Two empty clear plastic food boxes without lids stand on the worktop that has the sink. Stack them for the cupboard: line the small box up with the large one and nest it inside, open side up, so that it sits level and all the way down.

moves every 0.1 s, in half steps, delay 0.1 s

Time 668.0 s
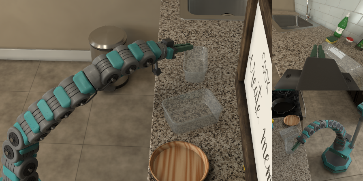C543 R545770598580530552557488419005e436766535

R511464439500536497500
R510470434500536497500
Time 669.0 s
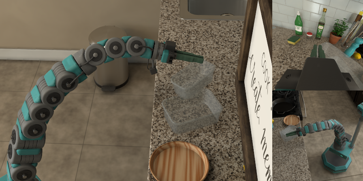C543 R551758561597523492495488401005e428761548

R505504431504534495500
R505504441501530494500
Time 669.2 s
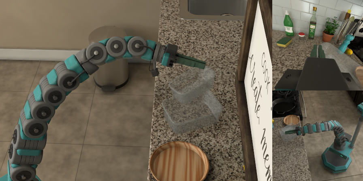C543 R552758551595520476477490403005e430763551

R502508450501526494500
R500506464502518496500
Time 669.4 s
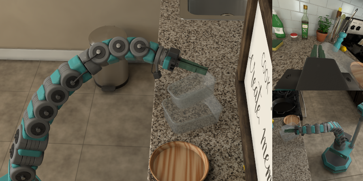C543 R553759544592519465466491406005e432765552

R498502471502514499500
R498500484
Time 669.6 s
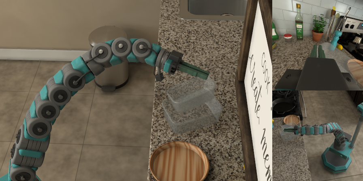C543 R553760540589517458459493409005e434767554

hold
R499498498
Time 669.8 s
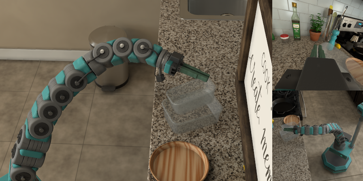C543 R553760538588517455456493410005e435767554

hold
R499500498
R500512500500500503500
R502528499500500507500
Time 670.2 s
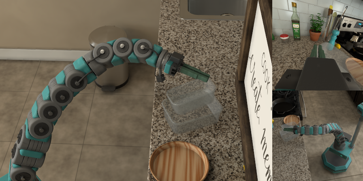C543 R553760538588517455456493410005e435767554

R504544499503500513500
R504556499504500515500
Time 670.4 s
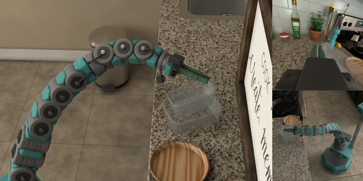C543 R553764538587520455456492410005e436768554

R504558499503500513500
R503554498503500510500
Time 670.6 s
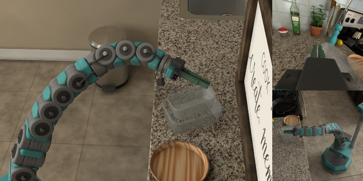C543 R554770538586525456457490410005e437768554

R502544499503500508500
R499536498502500506500
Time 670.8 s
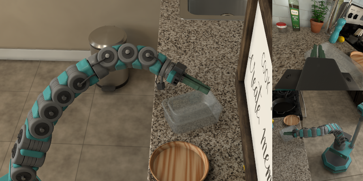C543 R555776538585529456457490410005e437769554

R499526498
R499514498
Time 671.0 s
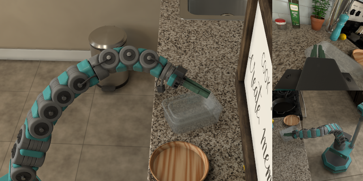C543 R555781538584531456457489410005e437770554

R499504498
hold
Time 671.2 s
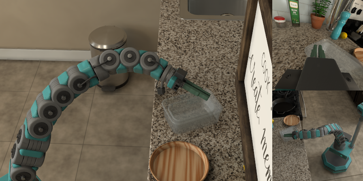C543 R555783538584531456457489410005e437770554

hold
R497500500500500500510
R497500500500500500508
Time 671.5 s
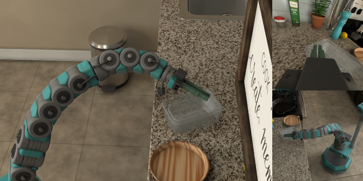C543 R555783538584531456457489410005e437770554

R499500498
hold
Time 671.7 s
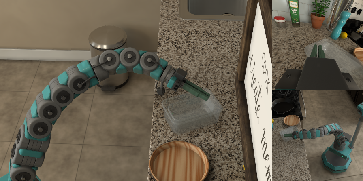C543 R555783538584531456457489410005e437770554

hold
hold
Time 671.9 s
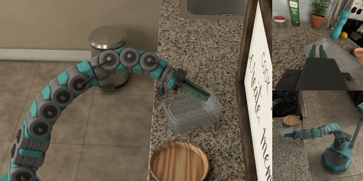C543 R555783538584532456457489410012e437770554

R497492500
R494480502498500497500
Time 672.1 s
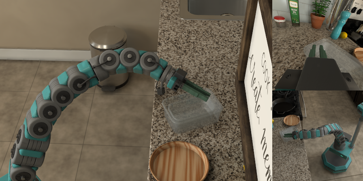C543 R555783538584532456457489410012e437770554

R491468502498500494500
R491462502498500494500
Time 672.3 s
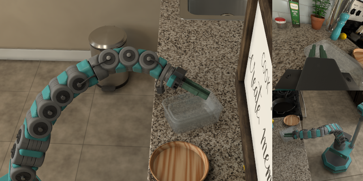C543 R554780539585530456457489410013e436770554

R493470500
R496488501499500498500
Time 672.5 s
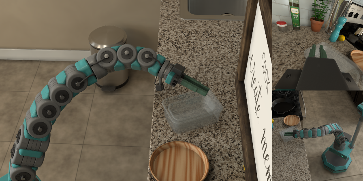C543 R553776539585528456457489410013e436769555

hold
hold
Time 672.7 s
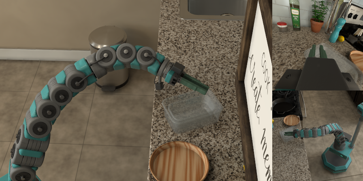C543 R553776539585528456457489410013e435769555

hold
R484484505499500498540
R467466513498500494540
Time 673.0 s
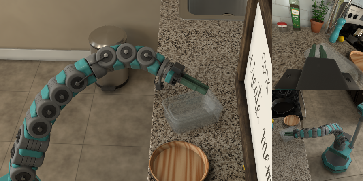C543 R553776539585527456457489410013e435769555

R449452522496500491540e453480514
R438450527496500491540e442478517
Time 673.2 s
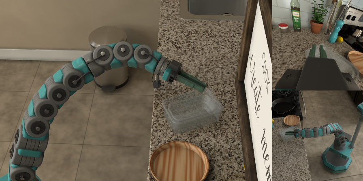C543 R551773540586526456457489410013e431767556

R433452531497500492540e440482521
R436460529498502494540e444488522
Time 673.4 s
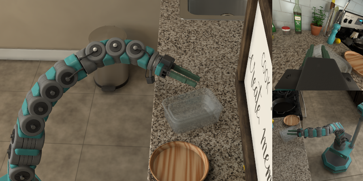C543 R545768543587522456457489410026e425765558

R450472523498502497540
R462478516498500497500
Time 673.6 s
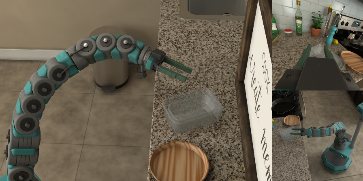C543 R535762547587518455456490411048e418763560

R479486509
hold
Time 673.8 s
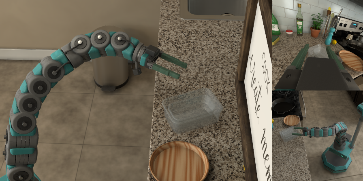C543 R531760549588517455456489411066e414763561

hold
hold
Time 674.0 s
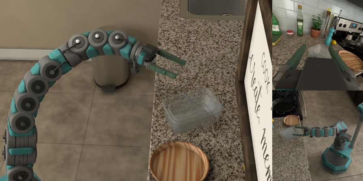C543 R530759550588517455456489411079e413762561

R498498497
hold
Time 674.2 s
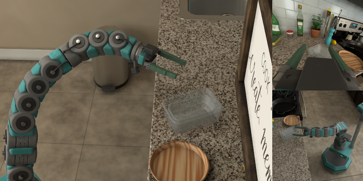C543 R530759550588517455456489411079e413762561

hold
hold
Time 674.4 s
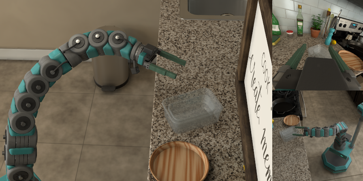C543 R530759550588517455456489411079e413762561

hold
hold
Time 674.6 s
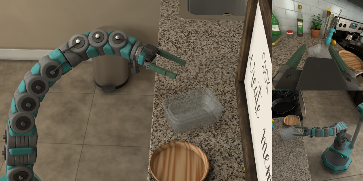C543 R530759550588517455456489411079e413762561

hold
hold
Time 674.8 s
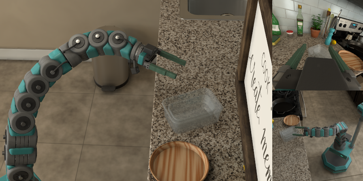C543 R530759550588517455456489411079e413762561

hold
hold
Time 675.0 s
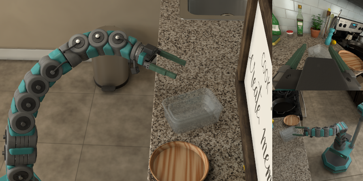C543 R530759550588517455456489411079e413762561

done
